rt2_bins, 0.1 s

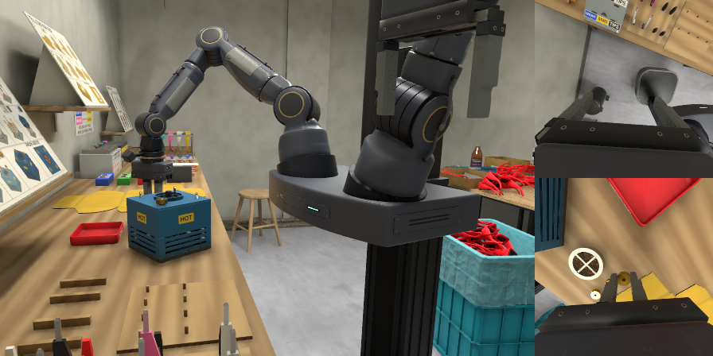R 416 -393 63, -1 0 -100, 65 -76 -1, 22. L 299 438 343, 0 0 -100, 0 -100 0, 110. Base. Camera 654 744 337, -46 -87 -17, -88 47 2

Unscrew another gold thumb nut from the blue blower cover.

0 127 124 122 128 127 118 231 128 128 128 128 128 128 0 128 128 128
